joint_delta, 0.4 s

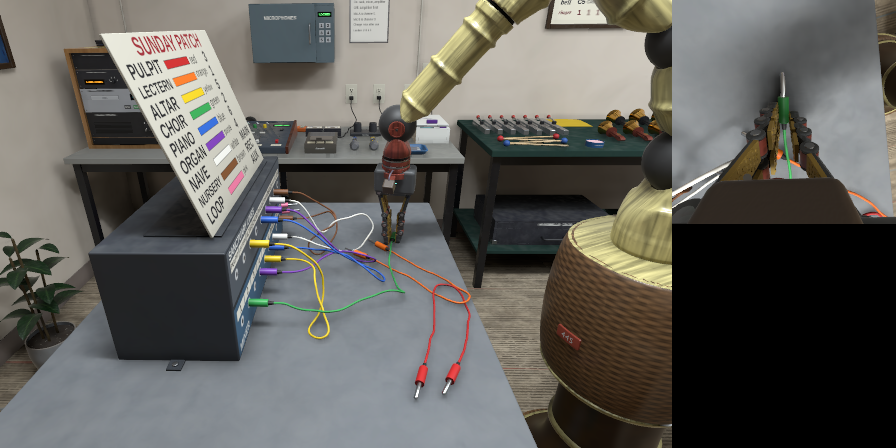R joints 33 15 32 94 -7 39 95, 477 -316 21, -4 -7 -100, -84 54 0, 12. Torso joints 183. Base. Camera 894 552 494, -27 -87 -42, -95 30 -1

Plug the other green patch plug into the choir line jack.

R471478473495507548399488 B500500500
